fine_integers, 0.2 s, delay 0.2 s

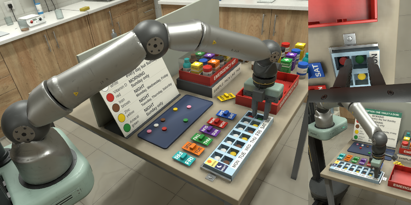R 684 -268 858, 0 0 -100, 20 -98 0, 28. Camera 1 -662 1412, 47 71 -53, 78 -61 -13
68358,-26830,85808,-31222,-3120,32,2772

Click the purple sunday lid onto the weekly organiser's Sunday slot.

67158,-26107,87109,-31225,-3118,25,2772
